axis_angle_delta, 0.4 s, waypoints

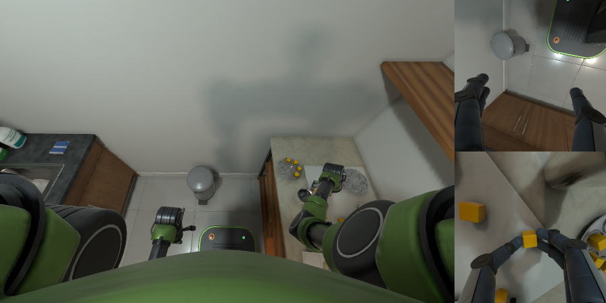R 387 -516 855, 8 13 -99, 53 84 15, 20, tips 0 -19 146, 12 17 147, -12 17 147. L 173 231 923, 28 9 -96, -96 -6 -28, 126, tips 0 75 145, 12 -74 147, -12 -74 147. Base. Camera 98 1 1791, 50 1 -87, 3 -100 0

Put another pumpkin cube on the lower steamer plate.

right position: 1.3 2.1 4.1; rotation: 0.02 0.35 0.94 0.5; gripper: 0.3; thumb: 0.0 1.0 -0.4; index: 0.0 -0.7 -0.3; middle: 0.0 -0.7 -0.3
left position: 0.0 0.0 0.0; rotation: -0.40 -0.91 -0.01 0.1; index: 0.0 0.0 0.0; middle: 0.0 0.0 0.0
base: 0.0 0.0 0.0
